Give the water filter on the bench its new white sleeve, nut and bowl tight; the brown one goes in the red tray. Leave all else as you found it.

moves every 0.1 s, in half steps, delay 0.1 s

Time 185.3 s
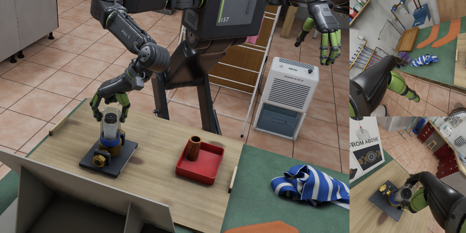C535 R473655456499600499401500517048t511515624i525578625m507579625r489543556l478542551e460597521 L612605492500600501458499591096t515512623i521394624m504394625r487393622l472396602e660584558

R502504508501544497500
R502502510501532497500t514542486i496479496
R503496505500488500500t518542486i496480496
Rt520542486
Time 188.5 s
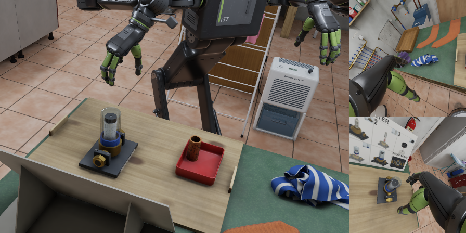C535 R479630473501600500425501434081t515499625i524594626m507594625r490541566l478539559e444600544 L612605493500600501458499591096t515512623i521394624m504394625r487393622l472396602e660584558

hold
hold
hold
hold
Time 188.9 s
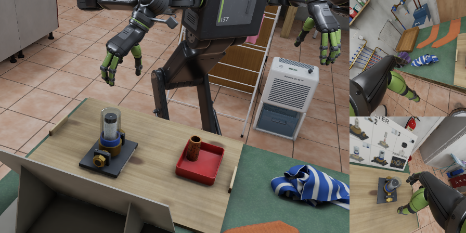C535 R479630473501600500425501434081t515499625i524594626m507594625r490541566l478539559e444600544 L612605493500600501458499591096t515512623i521394624m504394625r487393622l472396602e660584558

done
